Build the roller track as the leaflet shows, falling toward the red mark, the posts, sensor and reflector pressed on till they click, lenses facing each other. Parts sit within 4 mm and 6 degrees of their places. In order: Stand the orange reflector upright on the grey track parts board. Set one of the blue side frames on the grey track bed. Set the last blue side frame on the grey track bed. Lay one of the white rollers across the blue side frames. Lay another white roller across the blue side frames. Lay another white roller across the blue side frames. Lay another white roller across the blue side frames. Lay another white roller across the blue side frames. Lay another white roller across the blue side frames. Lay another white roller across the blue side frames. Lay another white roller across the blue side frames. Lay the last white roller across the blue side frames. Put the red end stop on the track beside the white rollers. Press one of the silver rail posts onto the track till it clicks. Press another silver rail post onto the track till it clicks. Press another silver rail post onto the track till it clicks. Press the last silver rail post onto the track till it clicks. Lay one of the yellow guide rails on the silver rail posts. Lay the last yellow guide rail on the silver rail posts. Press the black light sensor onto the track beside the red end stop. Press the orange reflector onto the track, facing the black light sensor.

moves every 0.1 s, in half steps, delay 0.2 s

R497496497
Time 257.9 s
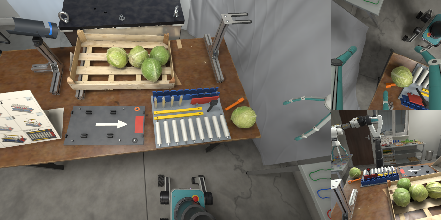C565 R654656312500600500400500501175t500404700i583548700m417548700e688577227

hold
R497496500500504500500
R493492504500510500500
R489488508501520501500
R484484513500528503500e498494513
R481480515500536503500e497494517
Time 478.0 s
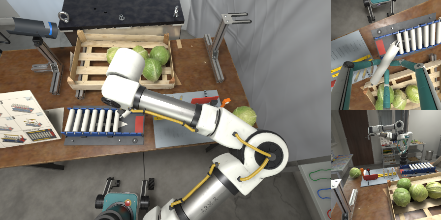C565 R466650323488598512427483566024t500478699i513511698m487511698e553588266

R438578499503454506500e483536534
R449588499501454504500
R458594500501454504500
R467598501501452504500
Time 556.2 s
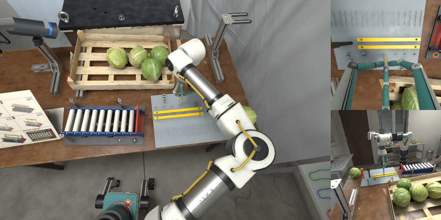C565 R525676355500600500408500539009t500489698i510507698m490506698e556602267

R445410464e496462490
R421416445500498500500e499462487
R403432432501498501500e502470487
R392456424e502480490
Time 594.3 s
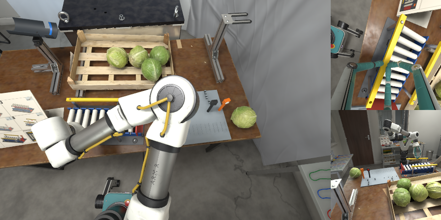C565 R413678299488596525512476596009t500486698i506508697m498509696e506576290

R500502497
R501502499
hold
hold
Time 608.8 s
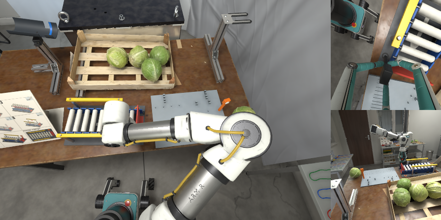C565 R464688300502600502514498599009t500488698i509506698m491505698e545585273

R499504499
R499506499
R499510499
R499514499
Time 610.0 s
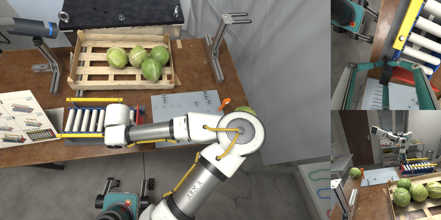C565 R464693300502600503514497599009t500487698i509506697m491505697e544588274

R499494499
R499492499
R497494497
hold
hold
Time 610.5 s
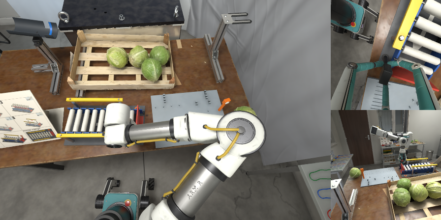C565 R464693300502600502514498599009t500487698i509505697m491504697e544588274

Rt500512496i485490493m515491493
Rt500499500i500500501m501500500
Ri501500500m499500500
Rt500499500i501500500m499500500
Rt500498500i501500499m499500499
Ri502501499m499501499
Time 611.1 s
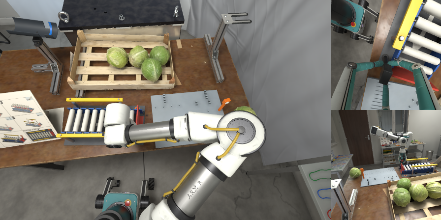C565 R464692300502600502514498599014t500485698i511507698m489506698e544588274

Rt500491500i509505500m491506500
Rt500488501i512507502m488508502
R499498499i510506502
Rm495503501
Ri502501500
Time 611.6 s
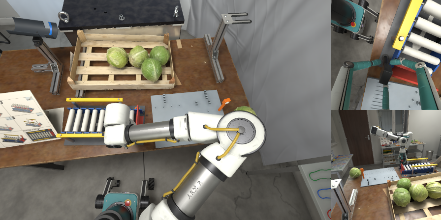C565 R463692300502600502514498599038t500474699i521513699m478513699e544587274

Rt500499500
R499486499i501500500
R499466499
R499436499e507468476
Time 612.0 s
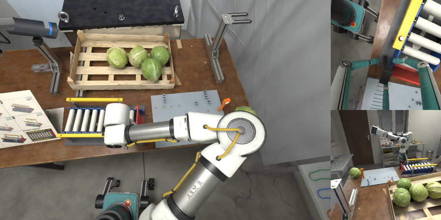C565 R464692300502600502514498599044t500471699i524514699m475514699e545587274

R497406497e509452466
R516396504t500499500m499500500e522458454
R548404518500498500500e542476440
R583428531
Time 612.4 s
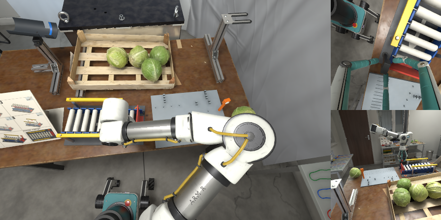C565 R464679301502600503514497599044t500471699i525514699m475514699e546580269

R608452542497496500500
R623472545
R628484548499496499500e563546436
R630492550e553540440
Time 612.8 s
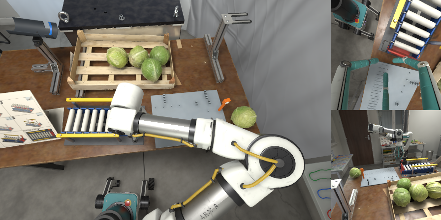C565 R478670306501600502513498599045t500470699i525514699m475514699e554581260

R630496550500496497500
R630496550500496497500
R630496550500496500500
R630498550500496500500
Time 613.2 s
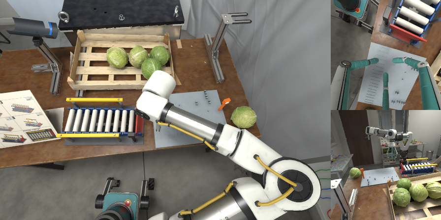C565 R503668316501600501510499599045t500470699i525514699m475514699e565590248

R630498550e520526472
R630498550500496497500e512516483
R628496548500496497500
R628496548500496497500
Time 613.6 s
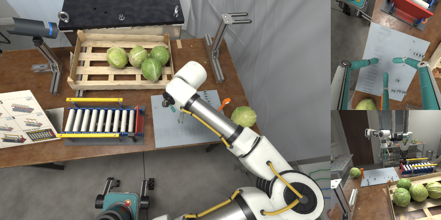C565 R526668325500600501508499600045t500470699i525514699m475514699e569595243

R628498548
R630496550500496497500e496506513
R630496550e490500524
R630498550501496499500e485498534
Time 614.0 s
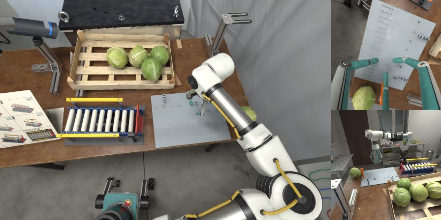C565 R545668332500600500506500600045t500470699i525514699m475514699e570597243

R628500548501496499500e481500541
R624504547e475502552
R618508544500496497500
R599514538
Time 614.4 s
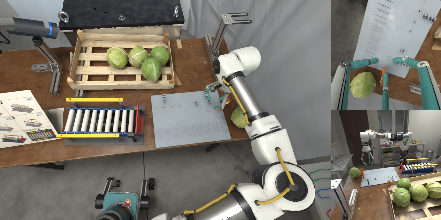C565 R568669341499600500504500600045t500470699i525514699m475514699e567596247

R573520526
R544520516
R523512506
R507502501
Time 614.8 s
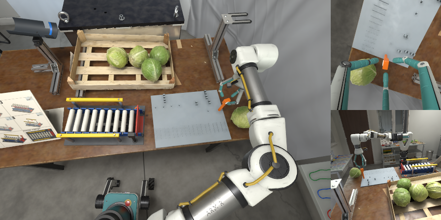C565 R585672348500600499502501600045t500470699i525514699m475514699e562598258

hold
hold
hold
hold
hold
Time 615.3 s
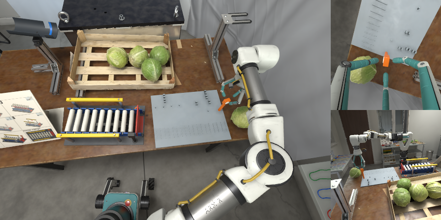C565 R587673349500600500502500600045t500470699i525514699m475514699e562599258

R496496496
hold
hold
R496496496
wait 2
R493502499
R492510500501498501500
R492524500
R496534499
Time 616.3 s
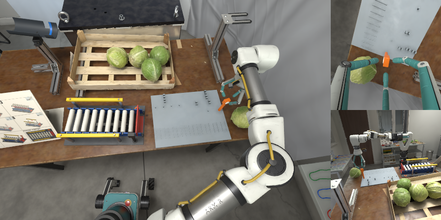C565 R586673348500600500502500600045t500470699i525514699m475514699e562599258

R497546497
R497554497e497518511
R497558497
R497554497
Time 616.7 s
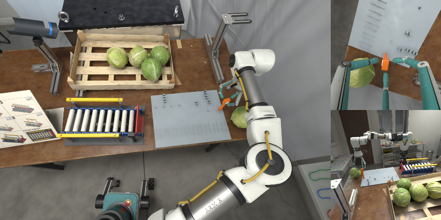C565 R586679349500600500501500600045t500470699i525514699m475514699e563601258

R497546497
R499536496
R497520497
R497508497
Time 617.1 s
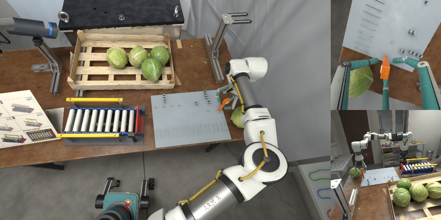C565 R586689349500600500501500600045t500470699i525514699m475514699e563604259

hold
Rt500502500i498499500m503499500
Rt500508500i493496500m507496500
Rt500511500i490494500m510494500
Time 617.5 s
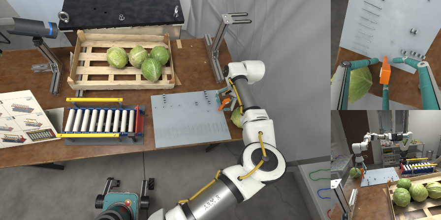C565 R586692349500600500501500600045t500470699i525514699m475514699e563605259

Rt500511500i490494500m510494500
Rt500503500i495498499m505497499
Rt500512496i485492494m515491494
Rt500501500i499500500m501500500
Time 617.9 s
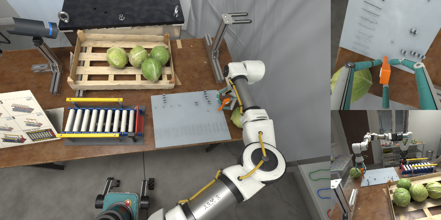C565 R586692349500600500501500600022t500482699i515508699m485509700e563605259

Rt500509498i490494497m510494497
Rt500518493i478487490m522487490
Rt500523490i472483485m529483485
Rt500522491
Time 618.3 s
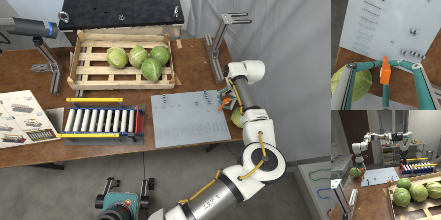C565 R586692349500600500501500600012t500486699i510506698m490506698e563605259

Rt500522491i472482485m529482484
Ri471482485
hold
hold
hold
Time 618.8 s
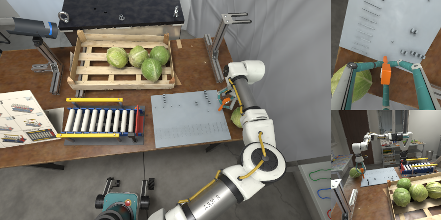C565 R586692349500600500501500600009t500488697i508506698m491506698e563605259

R497476497
R497456497
R497440497
R496442496
R496460496
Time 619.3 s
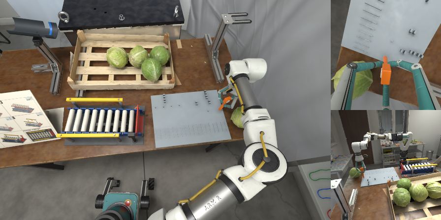C565 R586688349500600501501499600009t500488697i508506698m491506698e563604258

R497478497
hold
hold
hold
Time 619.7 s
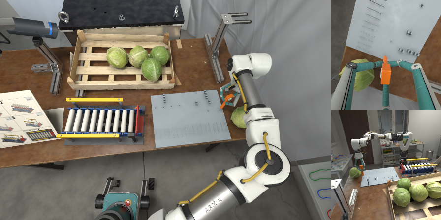C565 R586682349500600501501500600009t500488697i508506698m491506698e563602258

R493474496500502500500e493488510
R486450497
R463422497501504499500
R439410495501506499500
R410416496501508499500
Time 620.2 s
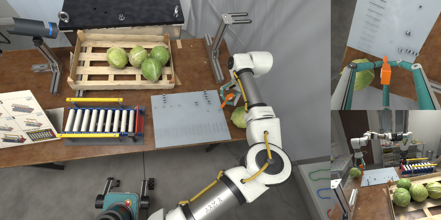C565 R585677349500600501502500600009t500488697i508506698m491506698e563599257

R387432496500510500500e494470491
R370454496500510500500e493474499
R363470494501510501500e493478501
R360482494501510501500i474479484e490482507
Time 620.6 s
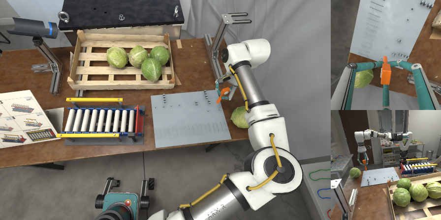C565 R572666349500600502506498600009t500488697i508506698m491506698e563595255

R359490496501510501500e487484510
R359494496501510501500e483486520
R359496496501508501500e479484524
R359498496501508501500i475478485e473484532
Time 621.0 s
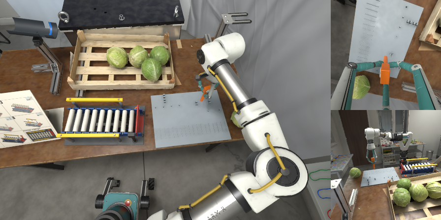C565 R549662349501600502512498599009t500487698i506508697m492505697e562591255

R359498496501510501500e468480534
R359498496501510501500e461478541
R359498496500510500500i476478485e457478542
R359498496501508501500e451476545
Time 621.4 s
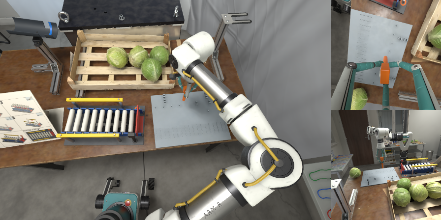C565 R522662348501600503518497598009t500487698i507507697m492505697e555586261

R359498496503508500500
R359500496503508500500i476477485
R359502496503510500500
R361512496501510501500e431486553
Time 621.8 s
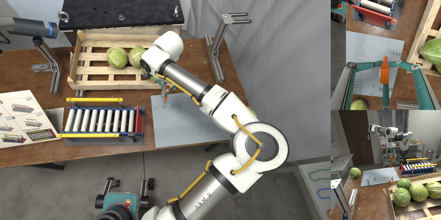C565 R501662348501600504523496597009t500486698i507507697m492505697e549582267

R367518496501510501500i476477485m526483486e429490553
R387526496e436494546
R408532498501506501500
R435536496
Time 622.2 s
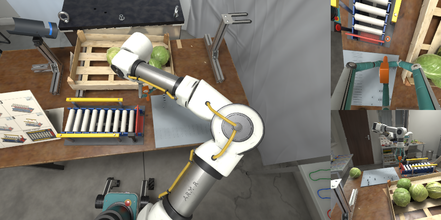C565 R478664348502600504529495596009t500486698i508506697m493504697e537579276

R455538497501504501500
R473544495
R484550498
R493556499i476476485
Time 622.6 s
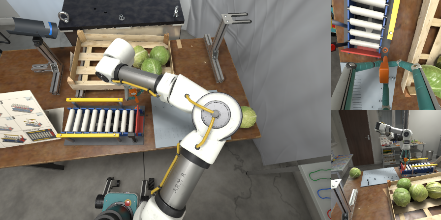C565 R464671348502600505532495595009t500486698i508505697m493504697e528580283

R496558499
R499554499e496522513
R499546496m524483486e496516510
R499530499e500514506
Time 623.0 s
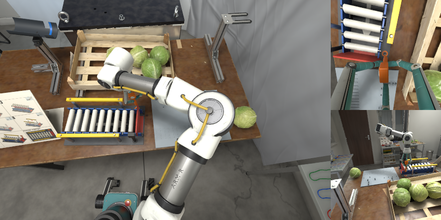C565 R463680348502600505532495595009t500485698i508505697m493504697e528584285

R497514497
hold
hold
hold
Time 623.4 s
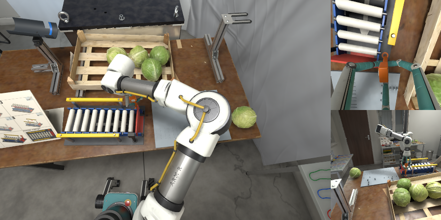C565 R463687348502600505532495595009t500485698i508504697m493504697e528586286

R500498500499510501500i476477485m523483487
R501500501494518503500
R501500504493524504500
R500500503491526506500
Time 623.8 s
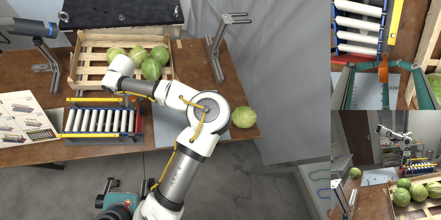C565 R463687348501600504536496593009t500485698i508504697m493503697e528586286

R500500503491526506500
R500500503491526506500
R500502503494518506500
R500506500m522483488
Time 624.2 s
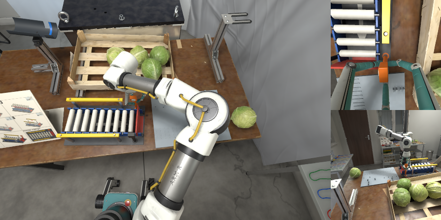C565 R463687348498600499548501588009t500485698i508504697m493503697e527587286

R499506499
R497506497
R497504497
R499504499
